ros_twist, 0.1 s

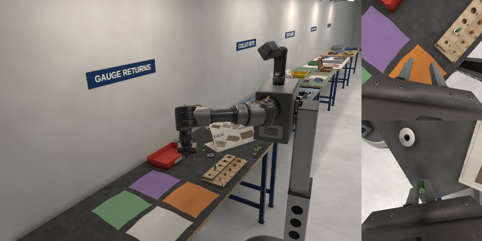R 201 -586 41, 0 0 -100, 94 -33 0, 14. L 503 232 213, 12 -33 -94, -94 -35 0, 42. Base. Camera -165 1491 985, 46 -82 -34, -88 -47 -5

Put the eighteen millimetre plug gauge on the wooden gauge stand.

right_twist: {linear: {x: 0.000, y: 0.000, z: 0.060}, angular: {x: 0.00, y: 0.00, z: 0.00}}
right_gripper: {position: 0.008}
left_twist: {linear: {x: 0.000, y: 0.000, z: 0.000}, angular: {x: 0.00, y: 0.00, z: 0.00}}
left_gripper: {position: 0.042}
cmd_vel: {linear: {x: 0.000, y: 0.000}, angular: {z: 0.00}}
